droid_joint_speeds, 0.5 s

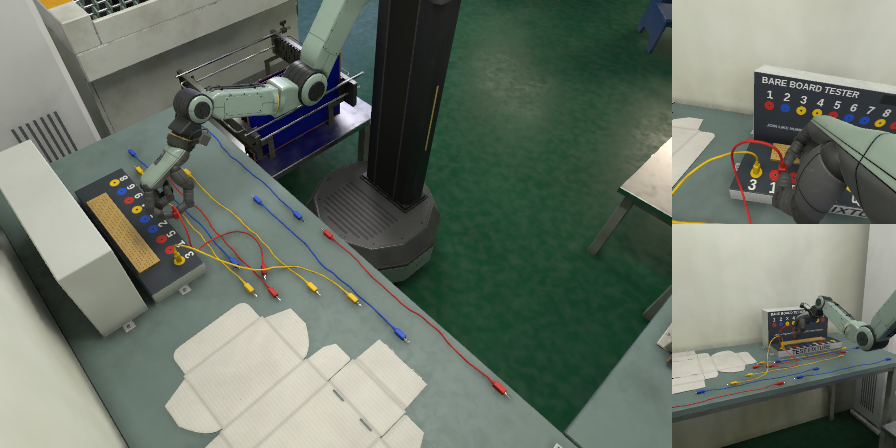R joints -2 31 81 12 -68 23, 805 108 884, 12 43 -89, 98 -21 3, 0, tips 21 43 128, 24 69 131, 8 54 75, -14 52 67. Torso joints 595. Base. Camera 999 916 1761, -41 -48 -78, -76 66 0

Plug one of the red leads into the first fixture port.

[0.06, 0.13, -0.61, 0.44, 0.52, -0.14, 1.00, 0.000, 0.000, 0.000, 0.000, 0.000, 0.000, 0.000, 0.000, 0.000, 0.000, 0.000, 0.000, 0.000, 0.000, 0.000, 0.000]
